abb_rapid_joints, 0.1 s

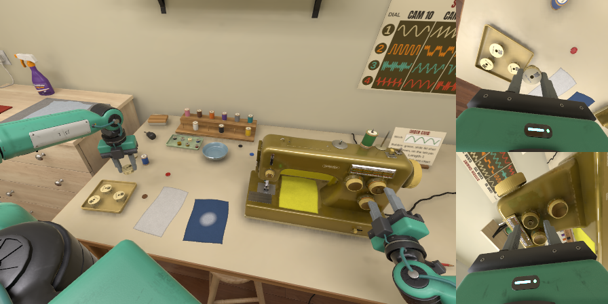R joints 90 33 -126 113 -33 -65 -129, 653 -58 202, 91 42 0, -11 24 -97, 50. L joints 94 101 -106 98 -92 78 -133, 373 685 117, 0 -1 -100, 77 -63 1, 38. Torso joints 606. Base. Head 36 39. Camera 123 53 658, 63 46 -63, 59 -81 0
T_ROB_R: MoveAbsJ [90.3,32.9,-125.8,113.3,-32.9,-65.1,-128.5], vmax, fine, tool0;
T_ROB_R: g_MoveTo 49.8;
T_ROB_L: MoveAbsJ [93.8,101.5,-106.1,97.9,-91.9,77.5,-132.6], vmax, fine, tool0;
T_ROB_L: g_MoveTo 37.9;
Set_torso [606.0];
Set_base [0.0,0.0,0.0];
Set_head [36.1,39.0];

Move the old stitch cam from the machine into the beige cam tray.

T_ROB_R: MoveAbsJ [90.3,33.0,-125.7,113.4,-32.9,-65.0,-128.5], vmax, fine, tool0;
T_ROB_L: MoveAbsJ [92.1,102.7,-107.1,94.5,-91.7,74.8,-138.3], vmax, fine, tool0;
T_ROB_L: g_MoveTo 19.7;
